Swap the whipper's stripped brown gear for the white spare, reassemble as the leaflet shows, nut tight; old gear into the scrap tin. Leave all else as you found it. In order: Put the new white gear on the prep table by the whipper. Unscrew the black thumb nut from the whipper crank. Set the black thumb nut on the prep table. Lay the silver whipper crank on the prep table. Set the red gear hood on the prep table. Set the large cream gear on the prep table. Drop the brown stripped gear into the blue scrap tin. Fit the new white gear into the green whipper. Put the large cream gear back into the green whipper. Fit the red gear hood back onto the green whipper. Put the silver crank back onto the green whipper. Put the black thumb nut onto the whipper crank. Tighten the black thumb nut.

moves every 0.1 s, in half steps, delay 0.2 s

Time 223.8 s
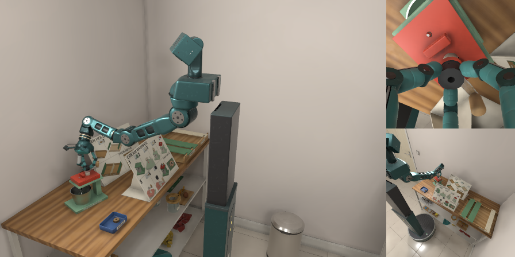C522 R361706606500600501539499592026t500480652i518511652m481511651e428656595

R502498500500612500500t500520490i475485484m524486485
R502498498500612500500t500521489i473485483m526485484
R502498498500598502500t500514493i482489490m518490490
R502498498500560502500t500503498i496497498m504498498
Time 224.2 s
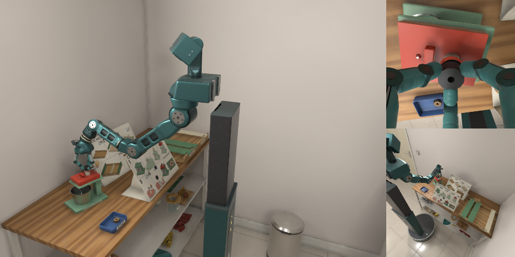C522 R361706606500600500593500536025t500480651i518511652m482511651e436670589

R502498498502522500500t500499500i501500500m499500500
R502498498502504498500t500499500i501501500m499501500
R502500498500486498500t500499500i501501500m499501500
R502500500500446498500t500498500i502501500m498501500
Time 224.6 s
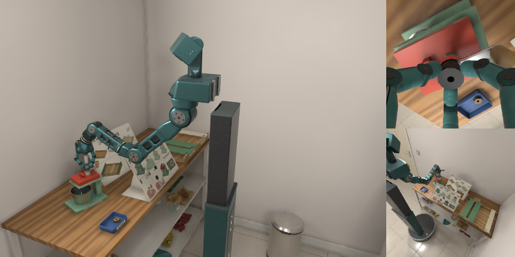C522 R361706606499600500599501489028t500478652i519511652m481511652e438673585

R502500500500408498500t500497500i503502500m497502500
R500500502500390500500m498501500
R500500502500388500500i501501500
R498498502500388500500t500498500i501501500m499501500
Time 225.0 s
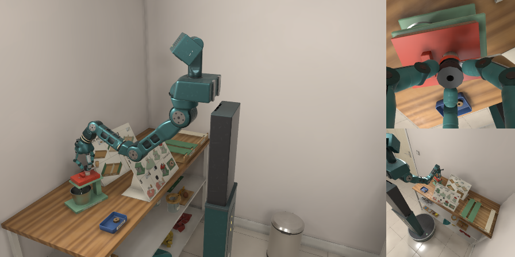C522 R362706606500600500597499525033t500475652i522513652m479512652e436671588

R498498500498390500500
R498498500498400500500m498501501
R500500500500412500500
R500500500500434502500t500504500i496498500m503498500
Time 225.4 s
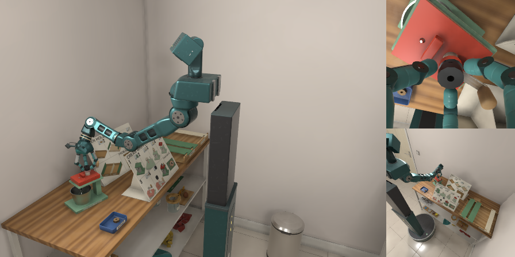C522 R362706606500600501547499588037t500473652i524514652m477513652e429659595

R500500498498466500500m504498500
R500498500500490500500t500504500i496498500m504498500
R500498500t500504500i496498500m504498500
R500502500500522500500t500503499i495497498m505497498
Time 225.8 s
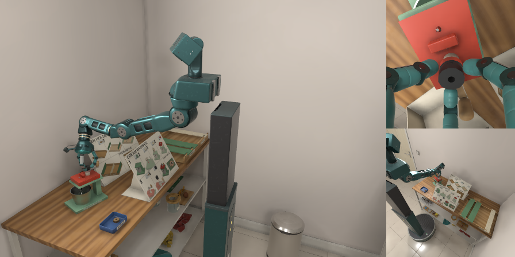C522 R362706606500600500501500600033t500475652i521512652m479512652e422644597

R500502500500554500500t500512494i483490491m517490491
R502500500500574500500t500520489i474485483m526485483
R502500500500590500500t500521489i473484482m527484482
R502500500500602500500t500524487i469482478m530482478
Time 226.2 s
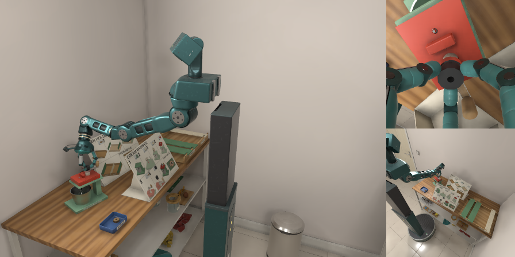C522 R361706606500600500519500598027t500479652i519511652m481511652e425651596

R502498500500610502500t500527485i467481475m533481475
R502498498500612502500
R502498498500612500500
R502498498500610500500t500523487i471483480m528483480
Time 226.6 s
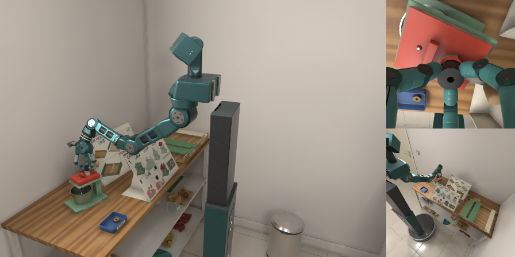C522 R361706606500600500579500561024t500480651i518510651m482510651e434666592

R502498498500578502500t500510496i487492494m513492494
R502498498502534502500t500499500i500500501m500500501
R502498498502510498500t500499500i501500500m499500500
R500500498500498498500t500499499i501501499m499501499
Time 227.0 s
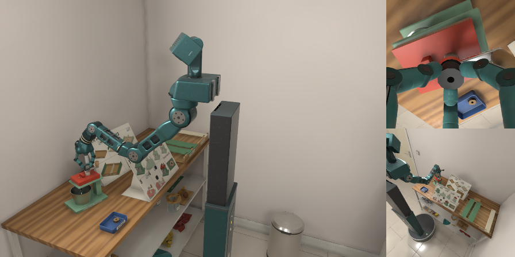C522 R361706606499600500600501492025t500480651i518510651m482510651e437673585

R500500500500462498500t500499499i501501499m499501499
R502500500500418498500t500498499i502501499m498501499
R502500500500394500500t500498500m498501500
R500498502500390502500
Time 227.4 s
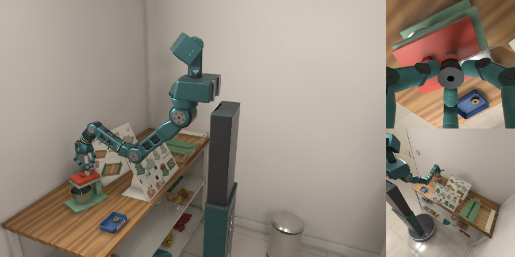C522 R362706606500600500600500499030t500476651i521512652m480511651e437672585

R498498502500388500500m499501500
R498500502500388500500t500499501i501501501m498501501
R498500500498398500500t500498501i502501501m498501501
R500498500498410500500t500498501m498501501
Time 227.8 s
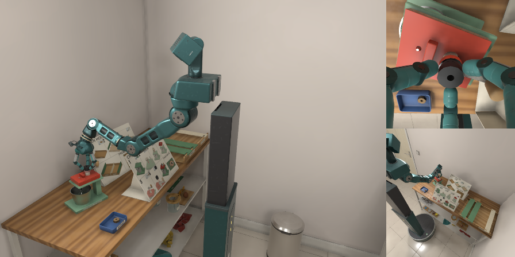C522 R362706606500600501570499571034t500475651i522513651m479512651e433664592

R500498500500424500500t500501501i499499501m501499501
R500500500500452500500t500504501i497498501m503498501
R500500500500480500500i496498500m504498500
Rt500505500i495497500m504497500
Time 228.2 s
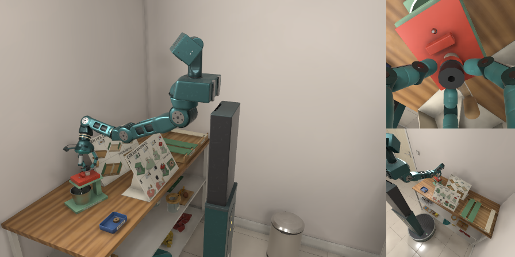C522 R362706606500600500510500600037t500473652i523513652m477513652e424648597

R500500500500508500500t500509496i489493495m511494495
R500500500500536500500t500517492i479488488m521488488
R500500500500564500500t500519490i476486484m525486484
R502498500500582500500t500516492i479488487m522487487
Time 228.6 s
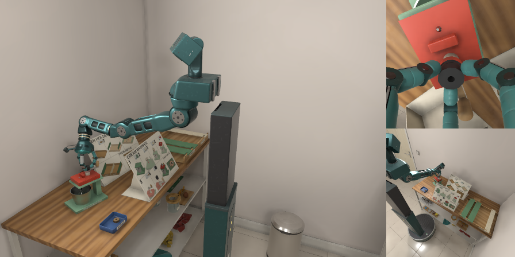C522 R361706606500600500503500600028t500478653i519511653m481511653e423645597

R502498500500598500500t500517492i478487487m523487487
R502498500500608500500t500518491i476486486m524486486
R502498500500612502500m524486485
R502498498500612502500
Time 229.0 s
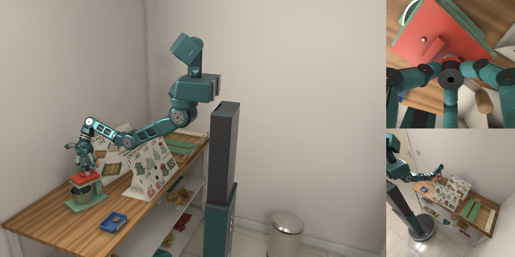C522 R361706606500600500557500582025t500480652i518510652m482510652e431661594

R502498498500612500500i477487486
R502498498500596500500t500511495i485492492m515491492
R502498498502556500500t500502499i497498499m503498499
R502498498502520500500t500499500i501500500m499500500
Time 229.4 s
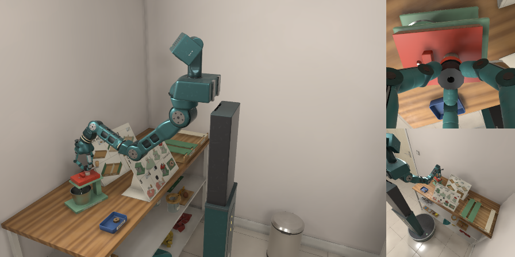C522 R361706606500600500599500514025t500480652i518510652m482510652e437672587

R502498500500506500500t500499500i501501500m499501500
Rt500499500i501501500m498501500
Rt500498500i501501500m498501500
Rt500497499i503502499m497502499
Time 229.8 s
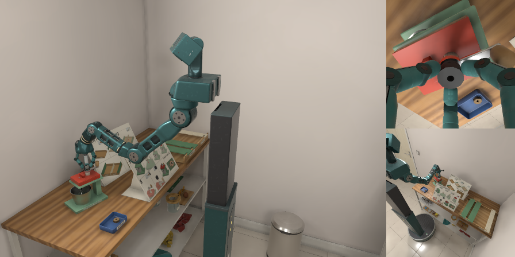C522 R362706606499600500599501489029t500477652i520512652m481511652e437673585

Rt500497499
Rt500498500i502501500m497502500
R500500500500478500500t500498501i502501501
R500500500500436498500
